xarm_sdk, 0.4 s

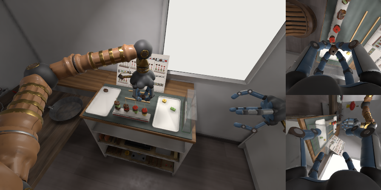R 561 -392 260, 12 94 -33, 73 14 67, 112, tips 0 -66 179, 66 0 179, 0 66 178, -66 0 178. L 642 73 224, 1 1 -100, 57 82 1, 32, tips 0 25 179, 22 0 179, 0 -27 179, -24 0 179. Base. Head 7 45. Camera 118 7 759, 70 9 -71, 12 -99 0
right.set_servo_cartesian([561.4, -392.0, 260.3, 116.1, -41.9, 154.7])
right.set_gripper_position(486)
right.move_thumb(0.0, -65.5, 178.6)
right.move_index(65.8, 0.0, 178.7)
right.move_middle(0.0, 65.8, 178.4)
right.move_ring(-65.8, 0.0, 178.4)
left.set_servo_cartesian([641.7, 73.2, 223.9, 179.5, 0.1, 145.5])
left.set_gripper_position(141)
left.move_thumb(0.0, 25.2, 179.5)
left.move_index(22.5, -0.4, 178.8)
left.move_middle(-0.1, -26.8, 179.3)
left.move_ring(-24.0, 0.3, 178.9)
base.move(0.0, 0.0, 0.0)
head.move(7.0, 44.6)

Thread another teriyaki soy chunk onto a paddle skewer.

right.set_servo_cartesian([561.5, -392.2, 260.0, 116.1, -41.9, 154.6])
right.set_gripper_position(488)
right.move_thumb(0.0, -65.2, 178.6)
right.move_index(66.1, 0.0, 178.4)
right.move_middle(0.0, 66.1, 178.4)
right.move_ring(-66.1, 0.0, 178.4)
left.set_servo_cartesian([635.5, 61.5, 225.6, 179.7, 0.1, 145.4])
left.set_gripper_position(77)
left.move_thumb(0.0, 15.1, 175.1)
left.move_index(11.5, 1.4, 172.9)
left.move_middle(-0.8, -11.5, 172.0)
left.move_ring(-12.0, -2.7, 172.9)
